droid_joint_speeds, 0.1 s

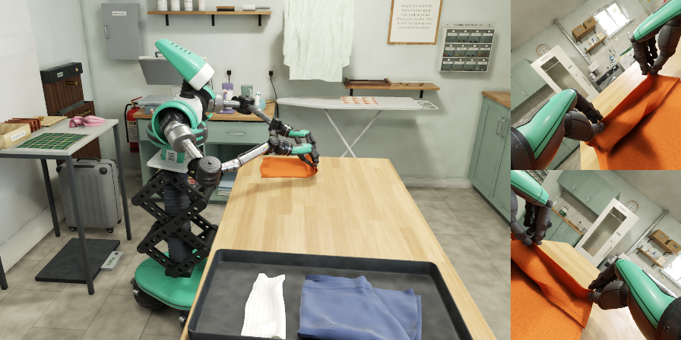R joints 60 44 -58 106 15 -44 52, 648 -97 211, 54 16 -83, 78 26 56, 0, tips 15 37 125, 22 53 126, 4 51 127, -13 47 121, -28 49 109. L joints 85 48 -89 107 9 -43 78, 637 75 209, 54 -17 -82, -78 27 -57, 2, tips 15 -36 125, 21 -53 126, 5 -53 128, -13 -47 122, -28 -49 109. Torso joints 219. Base. Camera 605 -1904 879, -11 92 -37, 99 12 0

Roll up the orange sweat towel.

[-0.25, -0.01, 0.17, 0.12, -0.54, 0.12, 0.28, 1.00, 0.000, 0.000, 0.000, 0.000, 0.000, 0.000, 0.000, 0.000, 0.000, 0.000, 0.000, 0.000, 0.000, 0.000, 0.000, -0.22, 0.04, 0.15, 0.07, -0.55, -0.02, 0.33, 1.00, 0.000, 0.000, 0.000, 0.000, 0.000, 0.000, 0.000, 0.000, 0.000, 0.000, 0.000, 0.000, 0.000, 0.000, 0.000, -0.001, 0.000, 0.000, 0.00]
